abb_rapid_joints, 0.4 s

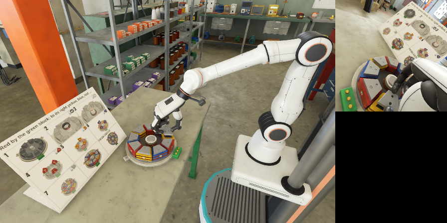R joints -11 -7 124 24 39 -61, 523 186 69, 0 4 -100, 77 63 2, 19, tips 24 38 155, 24 92 156, 9 64 89, -14 60 79, -31 59 72. Torso joints 353. Base. Camera 264 788 660, 32 -75 -58, -92 -39 0
MoveAbsJ [-11.4,-6.6,123.6,24.2,38.8,-61.2], vmax, fine, tool0;
g_MoveTo 19.2;
Set_thumb [24.1,37.7,155.2];
Set_index [24.3,92.3,156.2];
Set_middle [8.9,64.1,89.3];
Set_ring [-14.0,60.2,79.4];
Set_little [-31.2,59.5,71.8];
Set_torso [352.5];
Set_base [0.0,0.0,0.0];

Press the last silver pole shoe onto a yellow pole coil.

MoveAbsJ [-10.4,-4.8,122.9,25.4,40.7,-63.5], vmax, fine, tool0;
g_MoveTo 3.7;
Set_thumb [25.9,59.7,146.7];
Set_index [28.2,71.4,146.1];
Set_middle [8.9,64.2,89.4];
Set_ring [-14.2,60.5,79.2];
Set_little [-30.7,59.5,71.7];
Set_base [0.2,0.0,0.0];
